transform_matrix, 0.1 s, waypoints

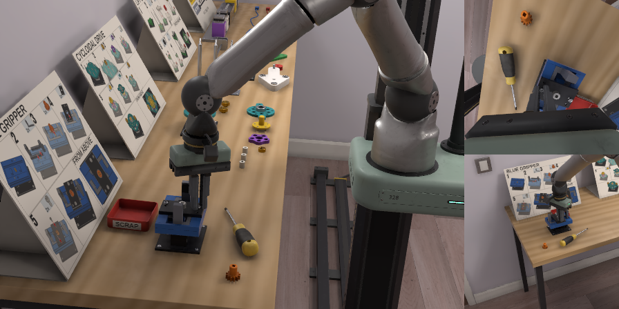R 337 -434 88, 0 0 -100, 43 -90 0, 7. Camera 1626 -271 765, -91 -7 -40, -10 99 4
matrix: 0.904 0.427 -0.003 0.337 0.427 -0.904 -0.002 -0.434 -0.004 0.000 -1.000 0.088; gripper: 0.007

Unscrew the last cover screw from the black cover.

matrix: 0.757 0.653 -0.003 0.337 0.653 -0.757 -0.002 -0.434 -0.004 0.000 -1.000 0.088; gripper: 0.000
